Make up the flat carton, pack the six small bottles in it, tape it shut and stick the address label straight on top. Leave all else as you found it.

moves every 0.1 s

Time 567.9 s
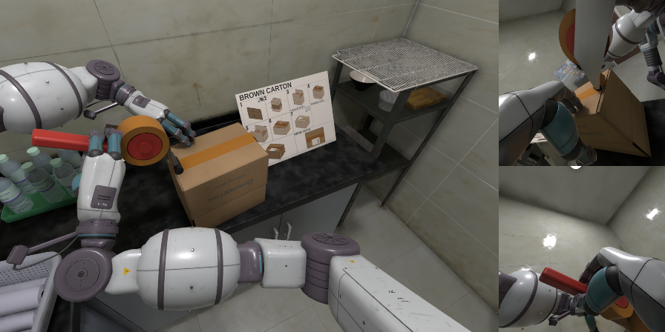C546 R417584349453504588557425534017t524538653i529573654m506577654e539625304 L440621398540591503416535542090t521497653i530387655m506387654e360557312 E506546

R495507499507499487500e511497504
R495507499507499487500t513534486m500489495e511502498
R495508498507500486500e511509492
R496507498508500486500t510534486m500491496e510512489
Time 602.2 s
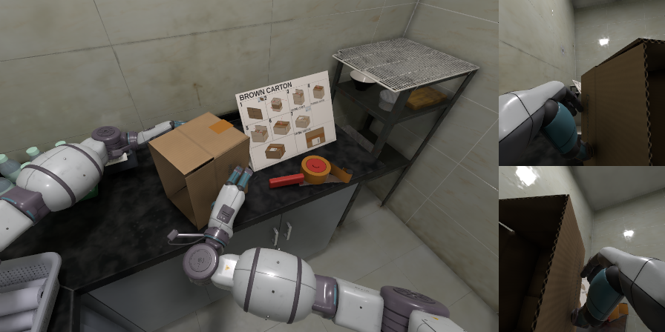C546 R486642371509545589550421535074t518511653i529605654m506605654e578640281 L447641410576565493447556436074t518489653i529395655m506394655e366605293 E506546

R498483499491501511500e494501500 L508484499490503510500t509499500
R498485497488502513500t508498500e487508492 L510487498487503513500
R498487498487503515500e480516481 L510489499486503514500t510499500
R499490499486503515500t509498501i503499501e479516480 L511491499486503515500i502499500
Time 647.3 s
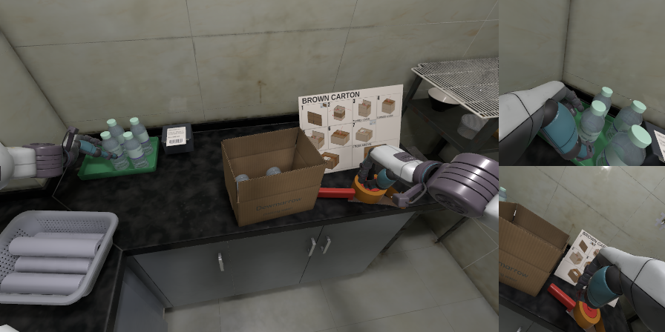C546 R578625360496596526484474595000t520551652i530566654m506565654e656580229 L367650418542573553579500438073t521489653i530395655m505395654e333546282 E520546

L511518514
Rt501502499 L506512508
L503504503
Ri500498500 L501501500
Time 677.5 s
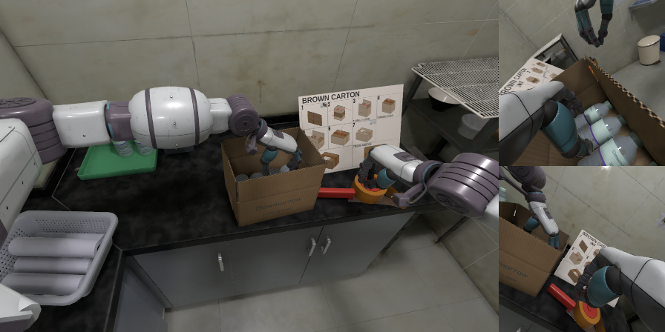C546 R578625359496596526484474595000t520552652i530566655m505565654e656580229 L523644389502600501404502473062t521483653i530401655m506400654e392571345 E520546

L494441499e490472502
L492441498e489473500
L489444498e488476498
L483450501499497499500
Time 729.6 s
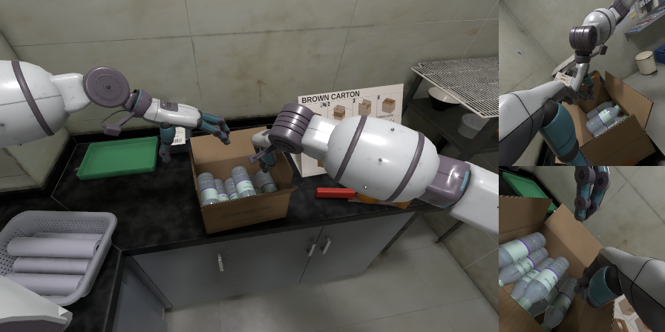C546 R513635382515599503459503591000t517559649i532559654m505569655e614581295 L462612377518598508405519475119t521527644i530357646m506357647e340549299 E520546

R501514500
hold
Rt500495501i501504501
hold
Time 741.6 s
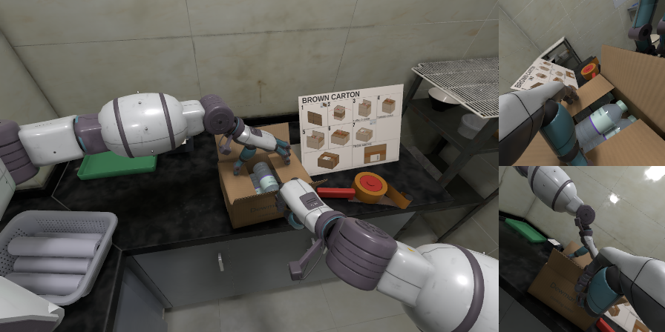C546 R521630340489591541469458585000t520544650i531562654m506562653e640603245 L508643391505600504404506473119t521525645i530357646m506356646e379577335 E520546

Rt501502500i499498499m500499500
Rt502518495i498487495m500494498
Rt504530489i498479490m501490495
L498504501
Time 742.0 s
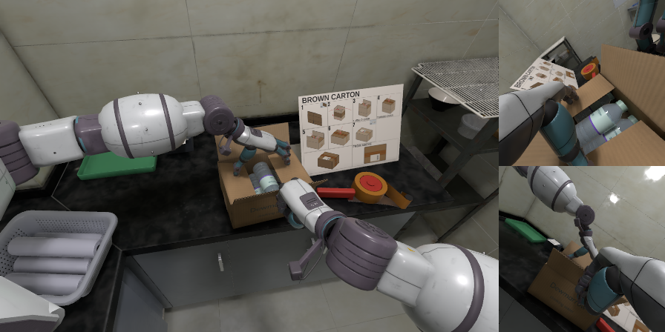C546 R521630340489591541469458585000t519549649i528560653m506558652e640603245 L508643391505600505404506473119t521526645i530357646m506357646e379577335 E520546

R500500501t503516494i500488494m501497498
R498500508t503508497i504493497m500499499
R496500517t502501499i504497499m499502500 Lm500501501
R493500526t500493501i500503501m499504501
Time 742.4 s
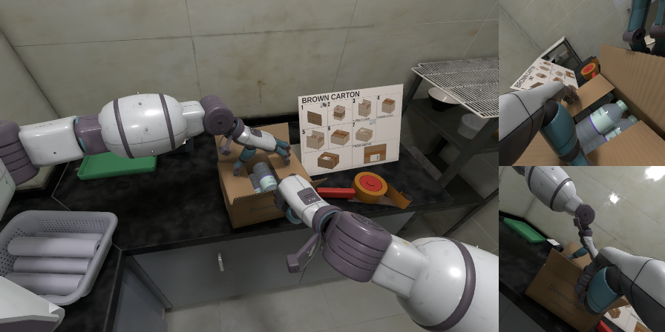C546 R520630344489591541469458585000t520548649i532560653m506560652e638603248 L508643391505600505404506473119t522526645i530357646m506357646e379577335 E520546

R492500530t500489502i500506502m499505502
R491500531i500505502m500504502e488498523
R492500531t501505499i499496498m500499500e489497523
R492501532t503522493i498485493m501494497e488498522 Lm499501502
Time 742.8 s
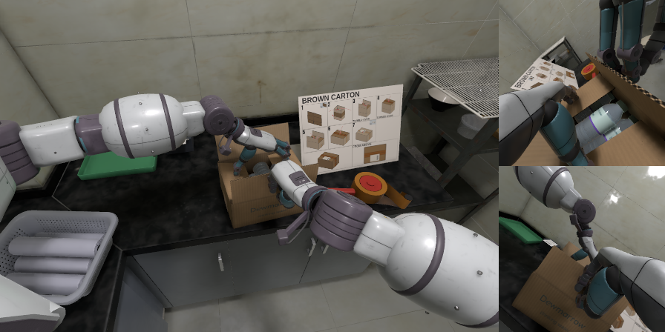C546 R517630355489591541469458585002t520540650i531564654m506562653e634603257 L508643391505600505404506473119t522526645i530357646m506357646e379577335 E520546

R492505530t504530489i498480490m501492496e487501520 Lt499501499m499500501
R493507528t503521492i498486493e488502517
R494509523t502513495i500491496m500499500e490503513
R496508515t502506498i504495498m500503501 Lt501501500
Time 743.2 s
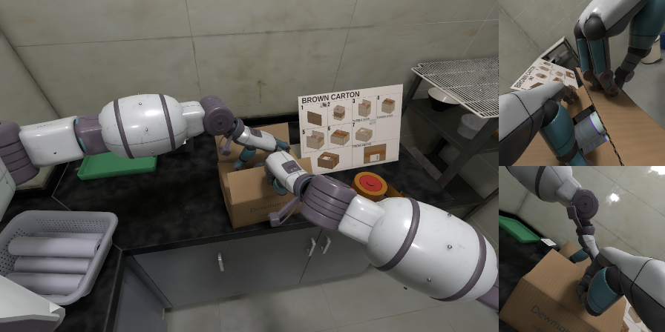C546 R514632366489591541469458585000t519548649i529558652m506557651e629604264 L508643391505600505404506473119t521526644i530357646m506357647e379578335 E520546

Rt502499500i503502501m499504502 Lt500501500
Rt500491502i501507503m499506503 Lt502501500
Rt500491502i501509504 Lt500501499
hold
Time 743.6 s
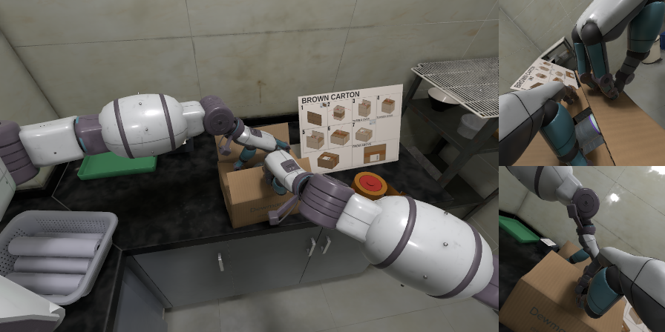C546 R514632367489591541469458585000t520539651i530558652m506560652e629604265 L508643391505600505404506474119t521526644i530357646m506357647e379578335 E520546

Rt501499501i501507503
Rt502514496i500498499m500499499
Rt504527491i499490495m501495497 Lt500501500
Rt504529488i499487493m501493496 Lm500500499
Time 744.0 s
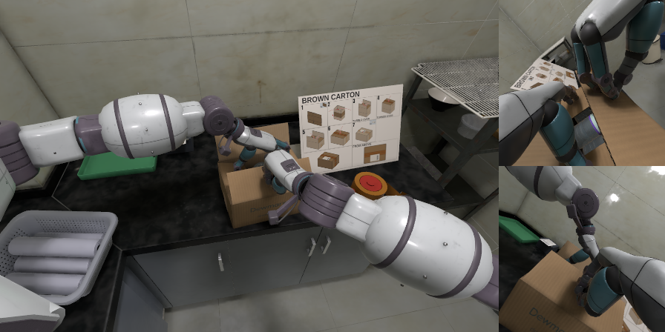C546 R514632367489591541469458585000t520546649i531556651m506558651e629604264 L508643391505600505404506474119t521526644i530357646m506357647e379578335 E520546

Rt504524490
Rt504518493i500492496m500497499 Lt503501499
Rt504511495i504496498m500500501
Rt503504498i504501500m500502501 Lt505502499
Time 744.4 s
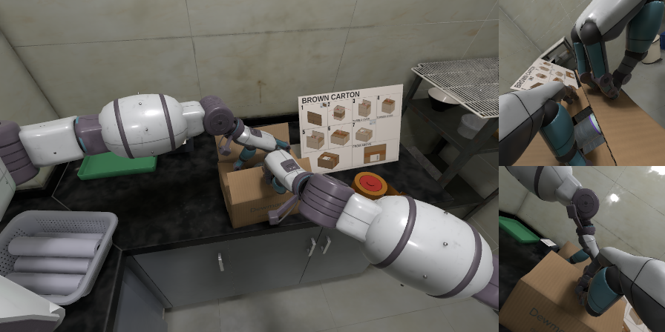C546 R514632367489591541469458585000t519547649i531556651m506558651e629604264 L508643391505600505404506474119t522527644i530357646m506357646e379578335 E520546

Rt501496501i501507503m500504502 L498496500t502501499m499500501
Rt500490502i501510504m499506503 L497484499
Ri501510504 L496467499
Rt501495501i501508504m500504502 L496454499t499501500
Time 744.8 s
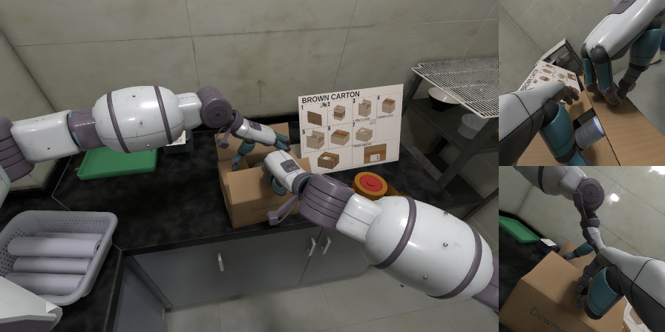C546 R514632367489591541469458585001t519538651i531558651m506560652e629604264 L507635390505600505404506474119t524527643i530357646m505357647e377575335 E520546

R500503502t502513497i500499500m500499500 L495449501499499499500t500500501m501500500
R500504503t504527491i500491495m501495497 L494451505497499499500t499500501e496480503
R500505504t504530489i499487493m501493496 L488465518493498499500t500500501
R499507505t503520493i499492496m501496498 L482478535489497498500t499500500
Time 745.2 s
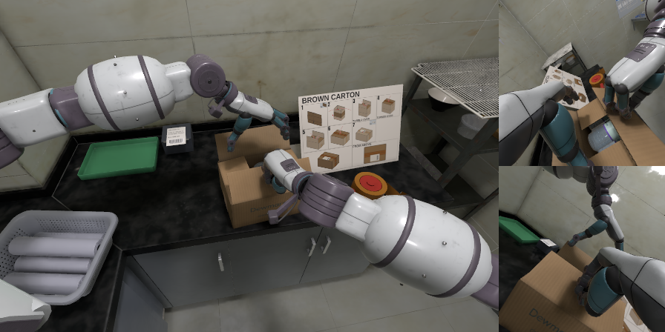C546 R514632367489591541469458585000t519547649i531556651m506558651e628604265 L505618393506600502404506472119t523527644i530357646m506357647e375568336 E520546

R499508507t503511496i500497499m500499500 L477491547485496497500t499500500
R499509508500500500500t503504499i503500501m499501501 L475495553483496496500
R498509507t501496501i500507503m499504502 L475498554483495496500
R498509508t501490502i501511504m499506503 L475500552483495497500
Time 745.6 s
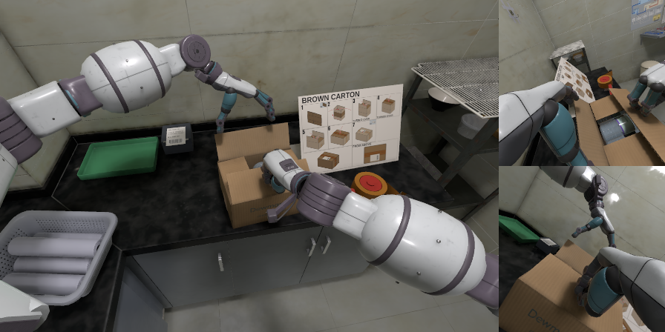C546 R513634369489591541469458585000t519545650i531556651m506558652e627605265 L496615411512597480406504465119t522527644i530357646m506357647e381569340 E520546

R498510509t501494501i501509503m500505502 L480511541487496498500e523504513
R498515509t503509497i500497498m500499499 L489527527492498499500e519508508
R498518509t504524492i498484493m501492496 L496538514497499500500e512513503
R498516509t505529490i498481491m501491495 L500536507e508514501
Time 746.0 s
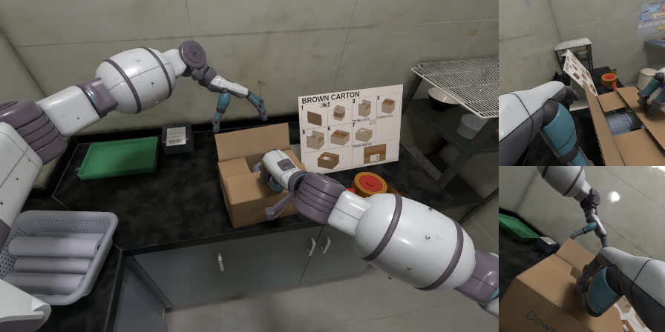C546 R513637372489591541469458585000t520551647i533559652m506559652e626606266 L490624422515593468408502462119t521527644i530357646m506357647e389573344 E520546

R499512506t504521493i497485493 L500524503e503508499
L501511501
R501505500i503482491
hold
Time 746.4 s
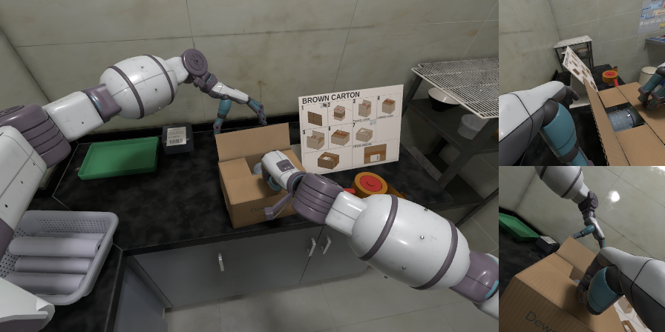C546 R513639374489591541469458585000t518552648i527562653m506560652e625607267 L491629423515594468408502462119t521527644i530357646m506357647e391575343 E520546

Rt506514495i503484493m500495497
Rt504506498i501490496m500497499
Rt502499500i498497499m500499500
Rt502494502i495504501m500501500 L499501501
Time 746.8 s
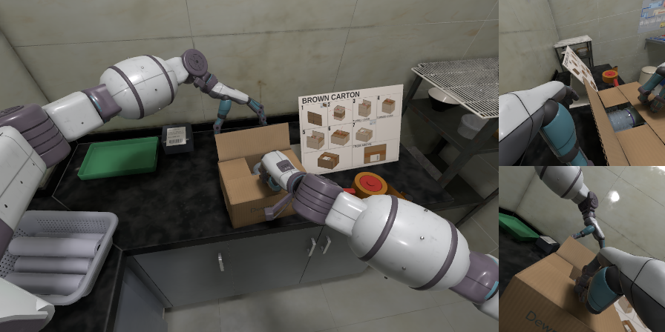C546 R512639373489590541469458585000t519554647i533559653m505561653e625607266 L491629423515594468408502462119t521527644i530357646m506357647e391575343 E520546

Rt503506498i496493497m501496498
Rt505516494i497484492m501492496 L500501501
Rt506517494
Ri499483492
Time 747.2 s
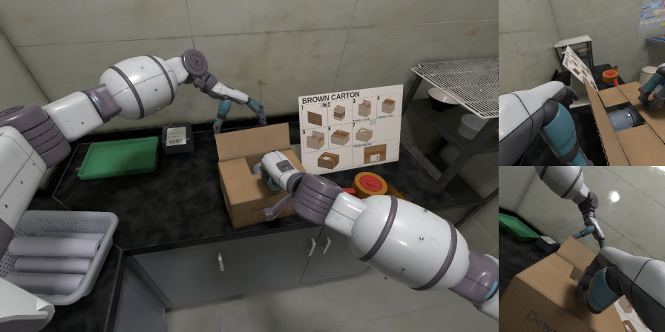C546 R512639373489590541469457585000t517555647i529560653m505562653e625607266 L491629423515594468408502462119t521527644i530357646m506357647e391575343 E520546

Ri500483491
Rt507516494i500482491 L501501498
Rm502491495 L505501491499500501500
Ri500482491 L508502482498500502500
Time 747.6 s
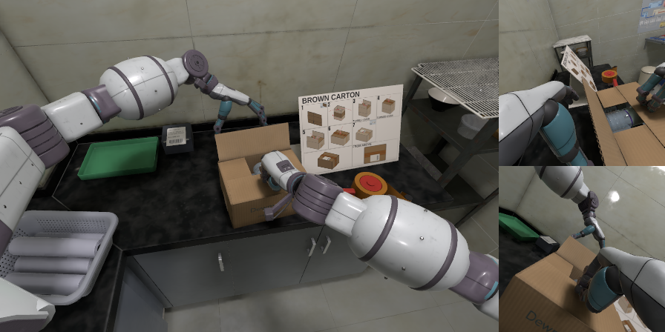C546 R513639373489590541469457585000t518555648i531559653m506562653e625607266 L492629420514594468408501461119t521527644i530357646m506357647e390575343 E520546

Rt507516493 L512502474497500503500
L512502470497501503500
L513501468497501502500
L512501467498500501500
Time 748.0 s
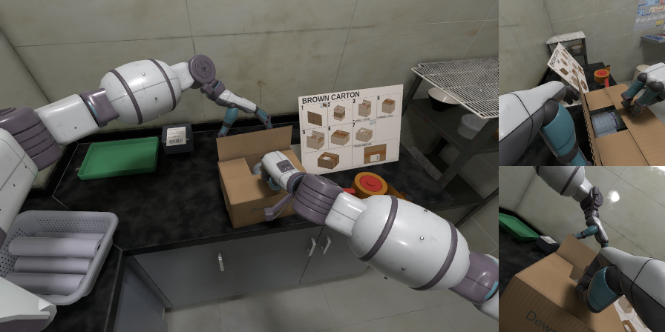C546 R512639373489590541469457585000t518555648i530559653m506562653e625607266 L496630410510593465407496463119t519527644i530357646m506357647e387575341 E520546

L511504466e486498493
L510507466t505500501
L510509467499499500500t507500501
L510511467t509500501
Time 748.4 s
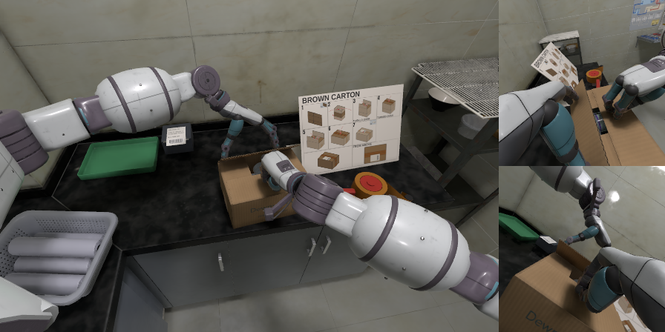C546 R512639373489590541469458585000t518555648i530560653m506562653e625607266 L500632395509593464407495463119t516528644i530357646m506357647e382574338 E520546

L509515468t511499501
L508517471t510498501
L506518479t507498500
L503517487t499499500m502503502
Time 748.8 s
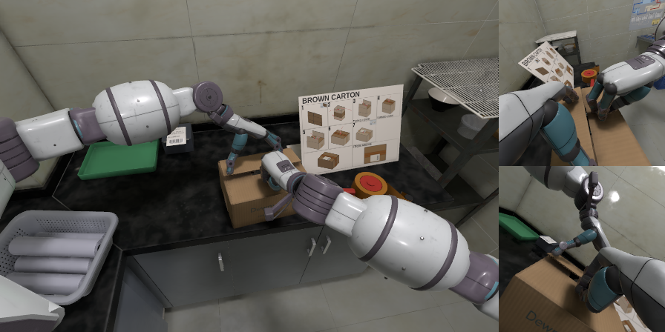C546 R513639373489590541469457585000t518555647i530560653m506562654e625607266 L503637386511593465408497461119t527526645i530357646m504353645e379576336 E520546

L501513494t496500500m503505502
Lt495501500
Lm501506503
L500504500m501506503
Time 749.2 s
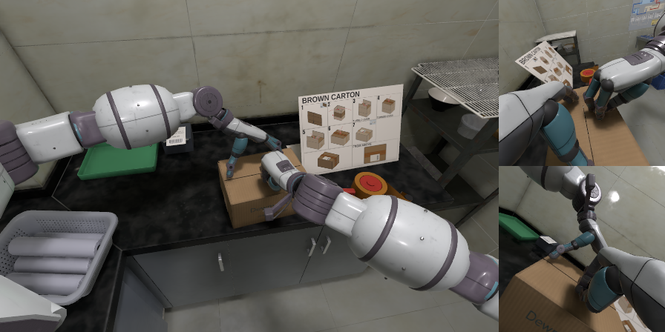C546 R512639373489590541469457585000t518555647i530560653m506562654e625607266 L503638385512593465408497461119t522527645i530357646m506354646e378577335 E520546

Lm500507503
hold
Lm500507502
hold
Lm499507502
hold
hold
Lm499507503
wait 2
R501499496 L497500504t500499500i500502501
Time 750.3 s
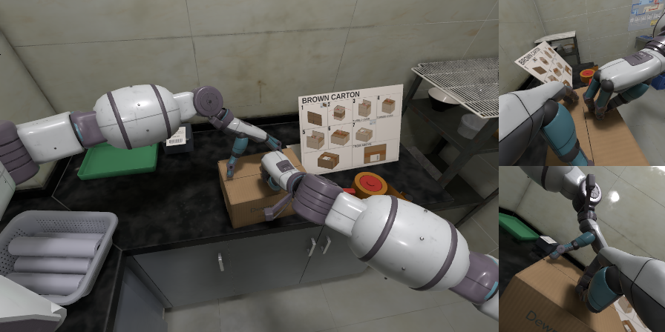C546 R512639373489590541469457585000t518555647i530560653m506562654e625607266 L503638385512593465408497462119t522527645i530357646m506356647e378577335 E520546

R503493491t506509497i499490495m500497497 L496495510t500496502i500505503m499506503
R505484482t504489503i500514502m499510501 L493488520t500493504i500509505m499508505
R508478475t504470506i501525502m499532504e516488490 L492483528t500490506i500510506m499509505e509490510
R510476470t503465506i501532502m500527503e519486488 L490481535t500491505i500505503m499505503
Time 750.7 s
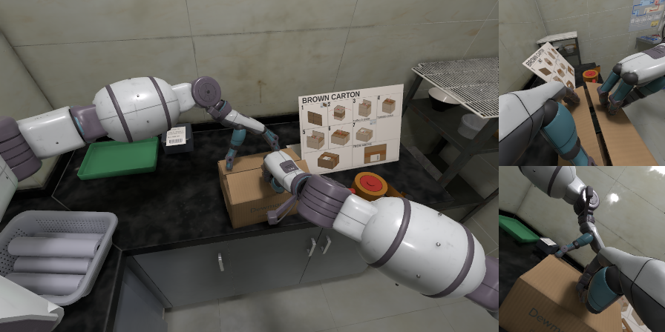C546 R514633367489590541469457585005t520547650i530570654m506573655e629605263 L501633391511593464407496462119t522521648i530365651m507363651e380576336 E520546

R512475472499500500500i500524500m500518500 L490481536500500501500t500496503i500504503m499505503
R518474481497502500500i499514499m500509497 L488479530502502500500t500497501m499500500
R526470494495503499500m500505498 L486475520504505500500t500496501i500504502m500502501
R535469507493505499500i500502500 L482474507506510499500t500497501i500502501
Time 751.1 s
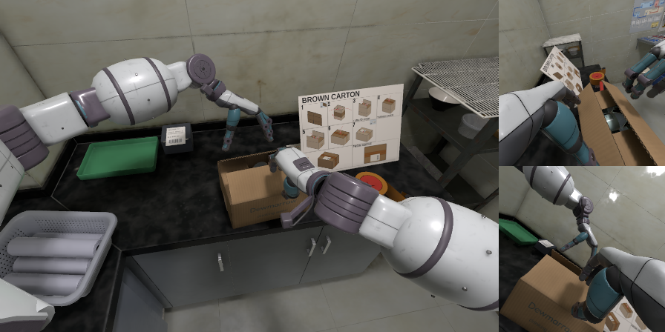C546 R521622359490592539471460587054t521521653i530595654m506595654e636598260 L496624403510593466406497465119t522515651i530369653m506367653e383572339 E520546

R542474514491506499500e519463502 L479478496508513498500m500502502
R547480519490508499500e517464501 L477481491509515497500m500502501
R548484521490508499500e515468500 L477483488510516497500t500501500
R549495521490508499500e511476497 L477487488510516498500
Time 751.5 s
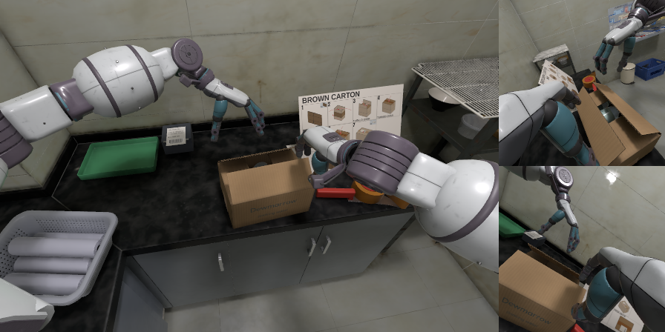C546 R539614366494596528479471593055t521520653i530596654m506596654e643584260 L488616401508597476401504484119t521513652i530370653m506370654e377569336 E520546

R548507521490508499500e509484496 L477492487510516498500
R545519520491508499500 L476496488509517497500
R541529518492507499500 L476501487509517497500
R537537516493506499500 L476503488509516497500
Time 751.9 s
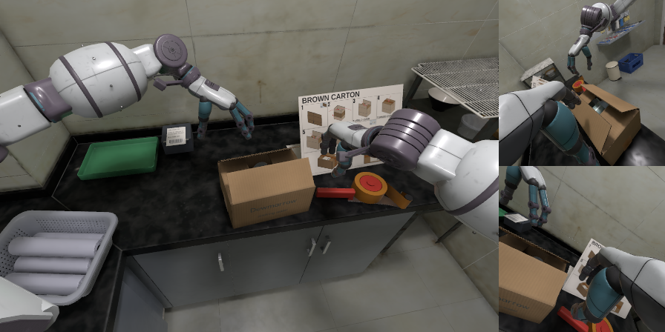C546 R555619373497598517488483598055t521520653i530596654m506596654e645580258 L479614397507599487400508505119t521514652i530370653m506370654e369568331 E520546

R534541516494505499500 L476504488510516498500
R533544514494505499500e498508498 L476504488510516497500
R533544514494506499500e497507500 L476504487510516497500
R532543514494506499500e496507502 L476504488509516498500
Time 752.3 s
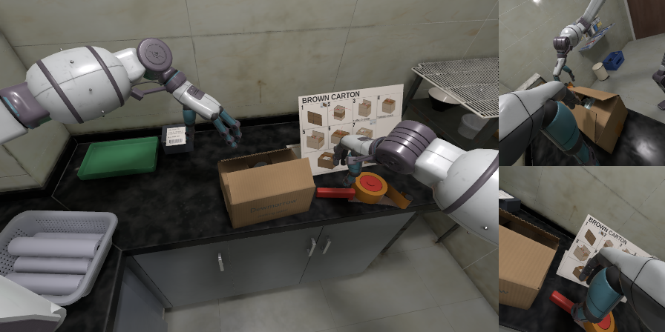C546 R569635378499600508494492600055t521520653i530596654m506596654e644583257 L470615392510599500405510528119t521514652i530370653m506370654e362566324 E520546

R529541513495505499500 L476505488509517498500
R524533510496504499500 L476513488509516498500
R517523507497503500500 L476519488510516497500e484494483
R508511504 L476528488510516497500e485494484
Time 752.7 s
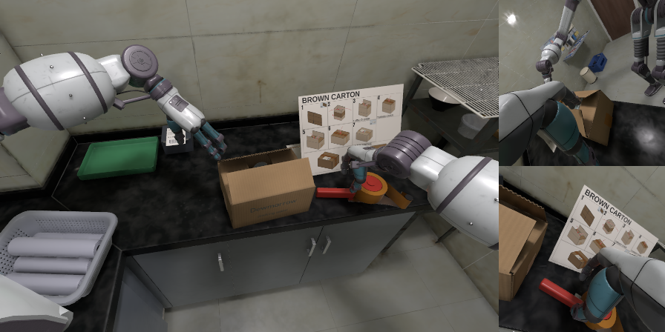C546 R581650383500600500502500600055t521520653i530596654m506596654e642586258 L459620387516598512415507553119t521514652i530370653m506370654e355565318 E520546

L476536489509516497500
L482545490507513498500
L489547494506510499500
L498550498
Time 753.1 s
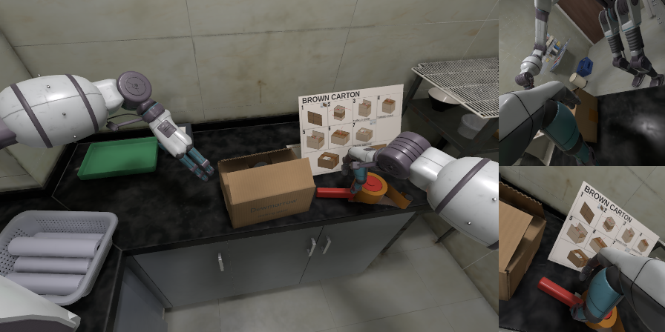C546 R582651383500600500502500600055t521520653i530596654m506596654e642587259 L452636384522596520427503568119t521514652i530370653m506370654e352566313 E520546

L505550501501502500500
L507540502
L505528501
L502513500
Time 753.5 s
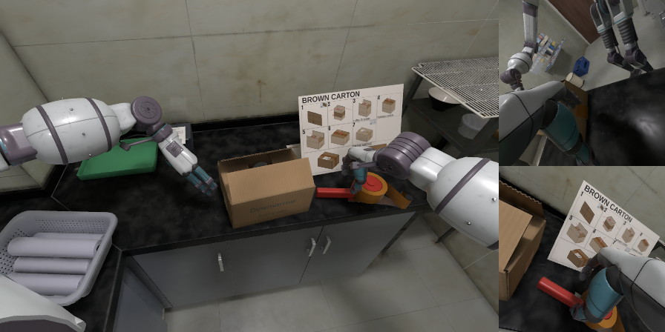C546 R581651383500600500502500600055t521520653i530596654m506596654e642587258 L454652384523595520428503570119t521514652i530370653m506370654e355573314 E520546

hold
L500500500501500500500
L500500500
hold
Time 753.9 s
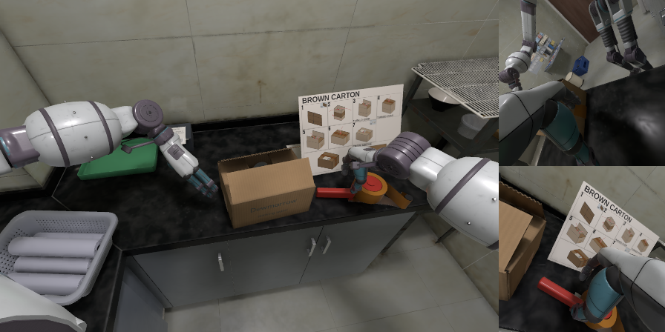C546 R582651383500600500502500600055t521520653i530596654m506596654e642587259 L454653384523595520428502570119t521514652i530370653m506370654e355573315 E520546

hold
hold
L500499500
L501499499
hold
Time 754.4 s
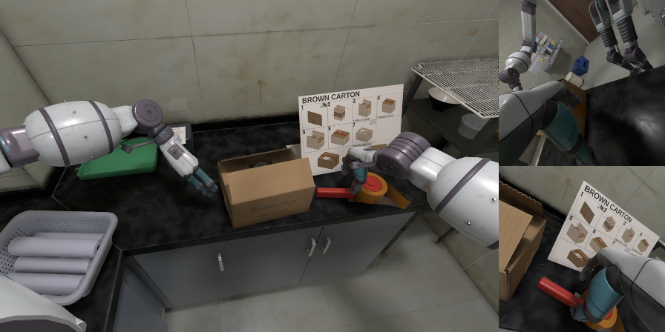C546 R582651383500600500502500600055t521520653i530596654m506596654e642587259 L454653384523595520428502570119t521514652i530370653m506370654e355573315 E520546

hold
hold
R500516500 L508500503
R500531500 L516500505e509504509
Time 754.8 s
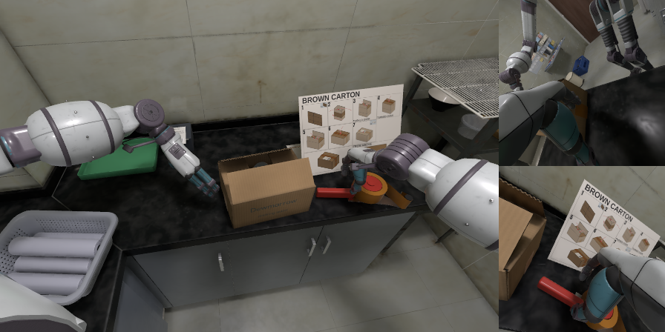C546 R582655384500600500502500600055t521520653i530596654m506596654e642587259 L457653385523595521428502570119t521514652i530370653m506370654e356574315 E520546

R500540499 L520500506e512505512
R501534501 L518499506
R501526500 L517500504
R500519499 L517500504m497496500
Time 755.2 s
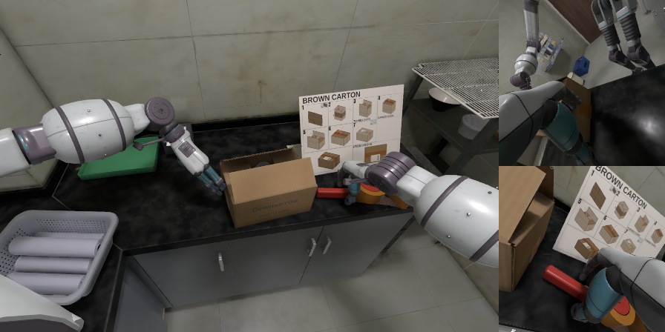C546 R582667383500600500502500600055t521520653i530596654m506596654e639594258 L463653387523595520429502571119t521514652i530370653m510373655e361576319 E520546

R501509500 L508493502m496495500
L496483499
L489467497m495495499
L490455496m495496499
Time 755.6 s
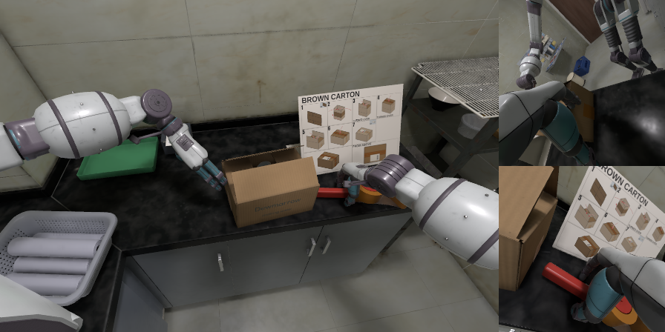C546 R582669383500600500502500600055t521520653i530596654m506596654e638595258 L461644386522595521428502570119t521514652i530370653m505368655e359573318 E520546

L492446497m499500500
L498444499m501502500e493479499
L509451498
L522461497
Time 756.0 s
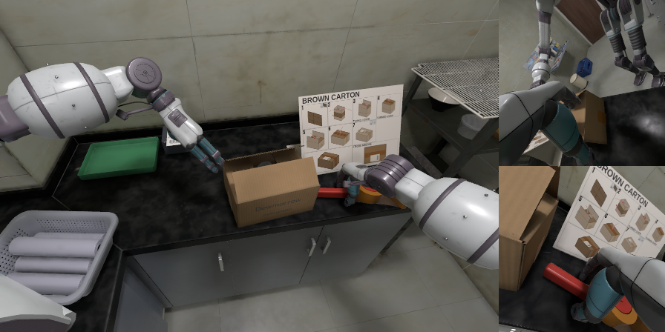C546 R582669383500600500502500600055t521520653i530596654m506596654e639595258 L461625386523595521428502569119t521514652i530370653m505369654e356566318 E520546

L538475494
L551484493
L558490491e529512527
Re501498502 L558491492e531510527
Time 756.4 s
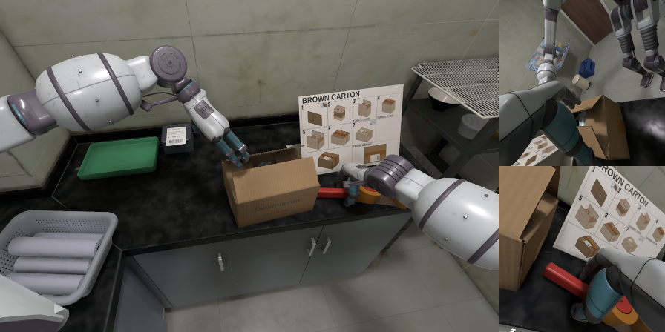C546 R582669383500600500502500600055t521520653i530596654m506596654e638594258 L482617382522595520428502569119t521514652i530370653m505370654e364569325 E520546

L553491493e530508524
L545491493e527507520
L526496495
hold
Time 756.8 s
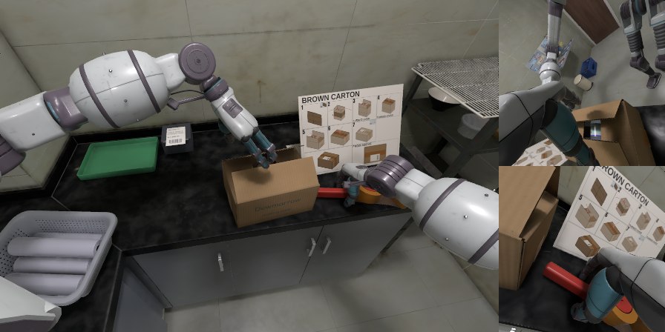C546 R581669383500600500502500600055t521520653i530595654m506596654e638594258 L497614380522595520428502570119t521514652i530370653m505370654e374572334 E520546

L500499501
hold
hold
L500500500
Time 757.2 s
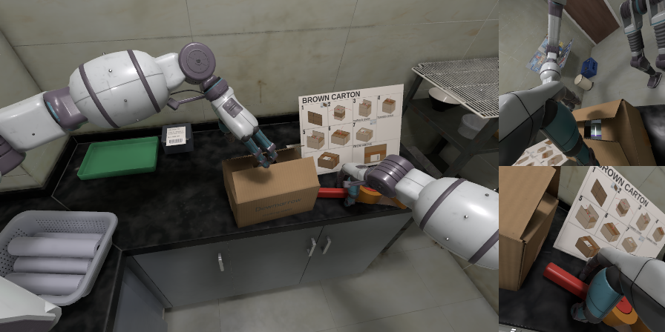C546 R582669383500600500502500600055t521520653i530596654m506596654e639594258 L497614380522595521428502570119t521514652i530370653m505370654e375572334 E520546

hold
R501500500
hold
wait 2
Rt501503500i500499500m500499500
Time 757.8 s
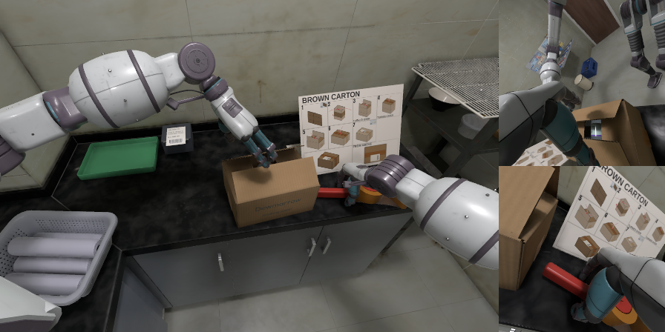C546 R582669383500600500502500600055t521520653i530595654m506596654e639594258 L497614380523595521428502570119t521514652i530370653m505370654e375572334 E520546

Rt501506500i500496500m500495500
hold
Rt500505500i500496500m500495500
Rt500504500i500496500m500495500
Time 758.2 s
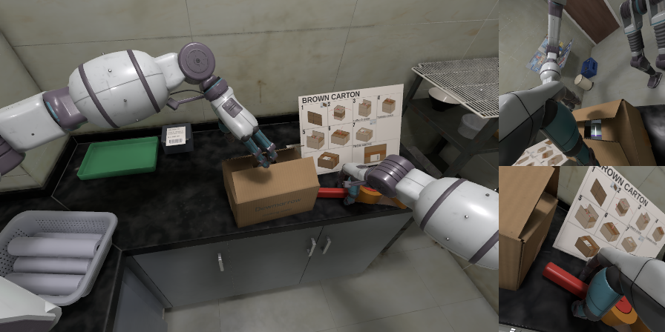C546 R582669383500600500502500600045t522526653i530592654m506591654e639594258 L497614380523595521428502570119t521514652i530370653m505370654e375572334 E520546

Rt500504500i500496500m500495500
Rt500504500i500496500m500495500
Rt500504500i500496500m500495500
Rt500504500i500496500m500495500
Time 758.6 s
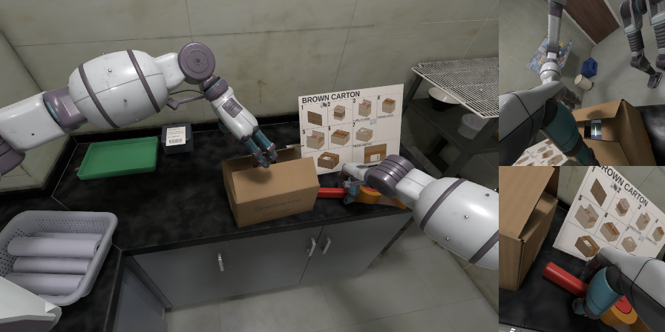C546 R582669383500600500502500600034t522531654i530586654m506584654e639594258 L497614380523595521428502570119t521514652i530370653m505370654e374572334 E520546

Rt500505500i500496500m500495500
Rt499505500i500496500m500495500
Rt499505500i500496500m500495500
Rt500505500i500496500m500495500
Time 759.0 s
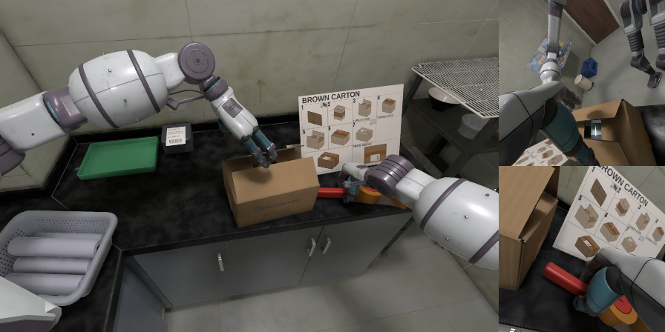C546 R582669383500600500502500600023t521537654i530581654m506579655e639594258 L497614380523595521428502570119t521514652i530370653m505370654e375572334 E520546

Rt500505500i500496500m500501500
Rt500505500i500496500m500501500
Rt500500499i500496500
Rt501507498i500497499m500497499
Rt502520493i500489496m500493497
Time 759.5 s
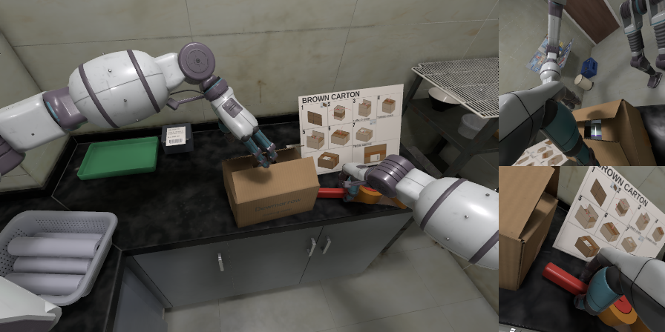C546 R582669383500600500502500600020t521538653i530578655m506579655e639594258 L497614380523595521428502570119t521514652i530370653m505370654e375572334 E520546

Rt503532488i499482493m501489496
Rt504535486i499479492m501488495
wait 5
R500499500
hold
hold
Le500495501
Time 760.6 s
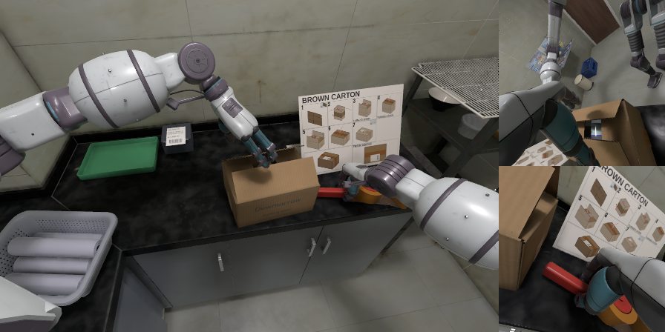C546 R582669383500600500502500600016t521541653i529577654m506578654e639594258 L497614380523595521428502570119t521514652i530370653m505370654e374572334 E520546

Le498487502
Le497480503
Le497479503
Le497479503
